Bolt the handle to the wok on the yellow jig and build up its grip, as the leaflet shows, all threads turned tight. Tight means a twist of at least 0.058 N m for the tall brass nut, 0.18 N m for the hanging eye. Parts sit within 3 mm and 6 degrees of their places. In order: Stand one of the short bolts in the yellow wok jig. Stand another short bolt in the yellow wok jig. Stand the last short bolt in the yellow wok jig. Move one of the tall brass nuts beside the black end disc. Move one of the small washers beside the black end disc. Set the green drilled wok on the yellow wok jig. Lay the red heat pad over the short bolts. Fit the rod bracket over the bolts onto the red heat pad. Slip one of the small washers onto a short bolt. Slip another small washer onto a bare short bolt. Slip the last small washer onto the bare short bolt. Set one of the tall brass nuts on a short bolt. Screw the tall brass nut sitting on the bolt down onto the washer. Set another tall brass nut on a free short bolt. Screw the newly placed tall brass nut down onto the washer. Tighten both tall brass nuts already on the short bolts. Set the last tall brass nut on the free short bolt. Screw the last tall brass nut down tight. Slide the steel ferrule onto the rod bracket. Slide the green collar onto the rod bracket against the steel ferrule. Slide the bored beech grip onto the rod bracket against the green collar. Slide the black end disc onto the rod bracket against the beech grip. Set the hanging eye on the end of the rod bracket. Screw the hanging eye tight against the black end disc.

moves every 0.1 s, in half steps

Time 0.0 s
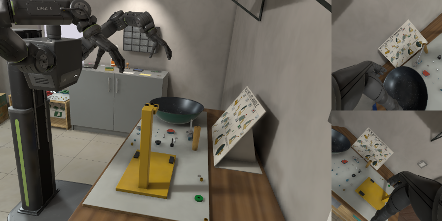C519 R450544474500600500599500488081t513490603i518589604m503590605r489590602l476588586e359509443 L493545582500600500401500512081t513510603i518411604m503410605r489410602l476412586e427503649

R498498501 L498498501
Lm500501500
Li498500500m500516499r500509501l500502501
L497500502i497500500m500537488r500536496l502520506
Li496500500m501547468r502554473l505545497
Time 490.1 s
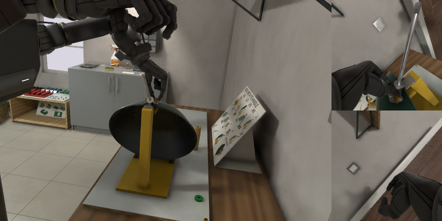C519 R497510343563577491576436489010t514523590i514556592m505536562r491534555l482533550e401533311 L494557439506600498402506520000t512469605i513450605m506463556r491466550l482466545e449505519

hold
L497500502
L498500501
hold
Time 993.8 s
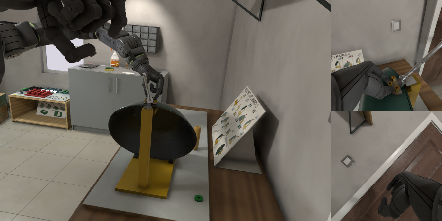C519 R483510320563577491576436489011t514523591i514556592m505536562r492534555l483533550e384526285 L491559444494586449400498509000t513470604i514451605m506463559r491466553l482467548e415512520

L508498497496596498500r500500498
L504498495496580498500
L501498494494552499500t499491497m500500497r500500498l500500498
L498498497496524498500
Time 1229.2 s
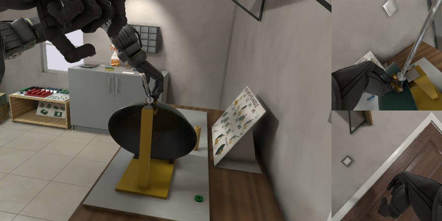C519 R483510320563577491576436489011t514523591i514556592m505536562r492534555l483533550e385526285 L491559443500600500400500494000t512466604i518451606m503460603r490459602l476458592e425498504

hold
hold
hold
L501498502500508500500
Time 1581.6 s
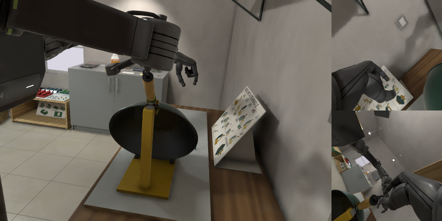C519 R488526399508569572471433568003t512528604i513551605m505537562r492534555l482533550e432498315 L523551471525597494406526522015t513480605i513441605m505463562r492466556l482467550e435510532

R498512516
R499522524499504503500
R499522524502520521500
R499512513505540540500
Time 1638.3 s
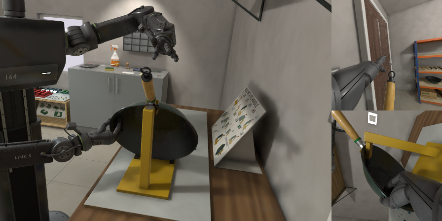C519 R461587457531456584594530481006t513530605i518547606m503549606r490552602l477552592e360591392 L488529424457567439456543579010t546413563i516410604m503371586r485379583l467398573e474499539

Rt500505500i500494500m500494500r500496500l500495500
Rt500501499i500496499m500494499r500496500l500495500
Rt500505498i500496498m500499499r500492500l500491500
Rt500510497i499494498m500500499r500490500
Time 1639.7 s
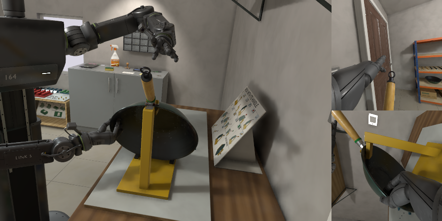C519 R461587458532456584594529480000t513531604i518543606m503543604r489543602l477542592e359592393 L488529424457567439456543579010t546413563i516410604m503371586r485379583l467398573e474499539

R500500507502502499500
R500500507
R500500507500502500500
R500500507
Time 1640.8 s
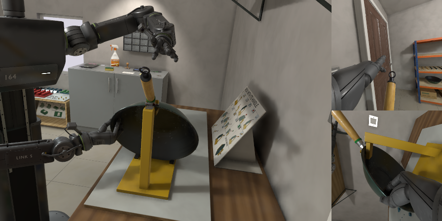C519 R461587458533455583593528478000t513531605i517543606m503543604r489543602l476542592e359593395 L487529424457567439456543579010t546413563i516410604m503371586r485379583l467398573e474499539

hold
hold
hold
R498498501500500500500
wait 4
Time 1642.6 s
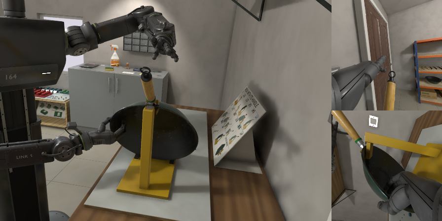C519 R461587458533456583593528478031t513517604i517562605m503560605r489558602l477561592e359593395 L488529424457567439456543579010t546413563i516410604m503371586r485379583l467398573e474499539

Rt500498500
Rl500502500
hold
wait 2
R487504492 L503492512
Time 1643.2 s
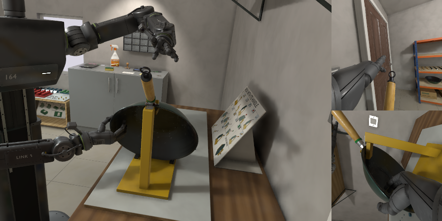C519 R461587458533456583593528478034t513516604i517563606m503562605r489563602l477565592e359593395 L488529424457567439456543579010t546413563i516410604m503371586r485379583l467398573e474499539

R477510484502498499500 L513484527
R466514474 L526470550
R462516468 L535460568
R460516464500500500500 L544452584e481516554
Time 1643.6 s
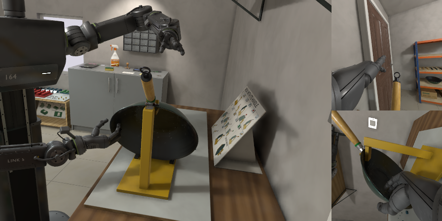C519 R456590454533455583594528479034t513516604i517563606m503562605r489563602l477565592e355592392 L493524433457566439456543578010t546413563i516410604m503371586r485379583l467398573e472499544

R458512463 L548450590e483532554
R451506463 L550452589502500499500e486538550
R443498461 L545456583e488532539
R426486458 L536464565e493526526
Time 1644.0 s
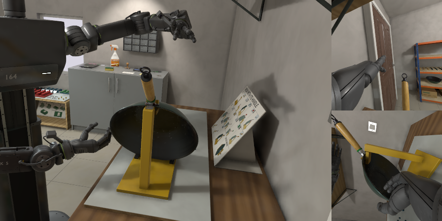C519 R450591448533455583593529478034t513516604i517563606m503562605r489563602l477565592e347590387 L501517446457567439456543579010t546413563i516410604m503371586r485379583l467398573e469504553

R415478456 L524474547
R421476464 L512484526
R439480473
R463488484
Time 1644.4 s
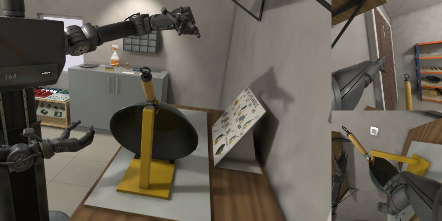C519 R436587442533455583593529478034t513516604i517563606m503562605r489563602l477565592e335585381 L504514452457567439456543579010t546413563i516410604m503371586r485379583l467398573e468506555

R483494492
hold
hold
hold
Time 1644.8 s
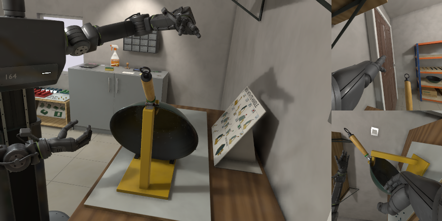C519 R435587441533455583593528478034t513516604i517563606m503562605r489563602l477565592e333584380 L504514452457567439456543579010t546413563i516410604m503371586r485379583l467398573e468506555

hold
hold
L494498499
hold
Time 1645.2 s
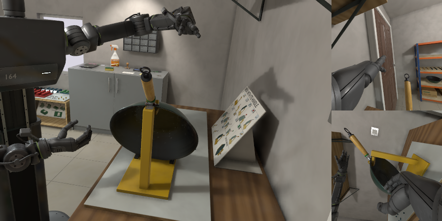C519 R435587441533455583593528478034t513516604i517563606m503562605r489563602l477565592e334584380 L504514452457567439456543579010t546413563i516410604m503371586r485379583l467398573e468506555

L496498498
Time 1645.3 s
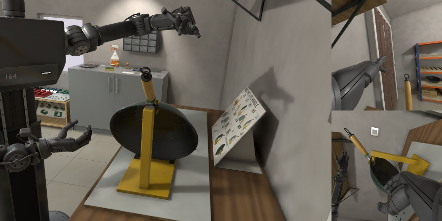C519 R435587441533455583593528478034t513516604i517563606m503562605r489563602l477565592e334584380 L504514452457567439456543579010t546413563i516410604m503371586r485379583l467398573e468506555

hold
hold
hold
hold
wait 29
done
